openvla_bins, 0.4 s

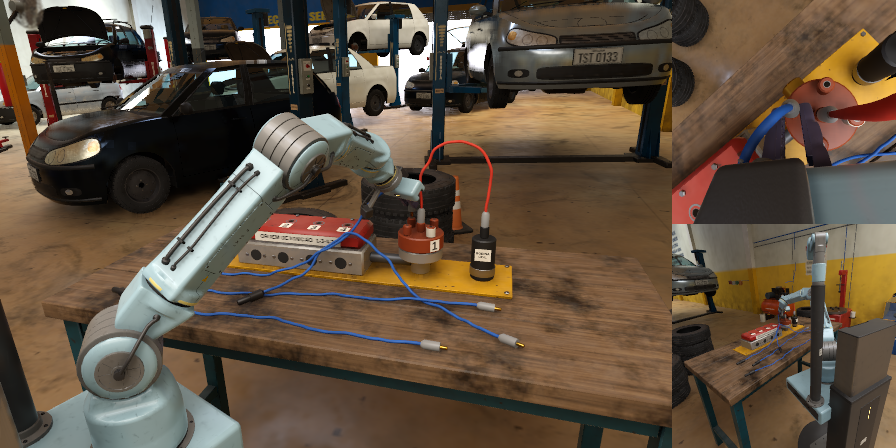R 178 -56 1169, 56 51 66, 65 22 -72, 16. Base. Camera 529, -5 -94 -33

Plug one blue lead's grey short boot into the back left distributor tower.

128 133 130 128 128 128 0 128 128 128
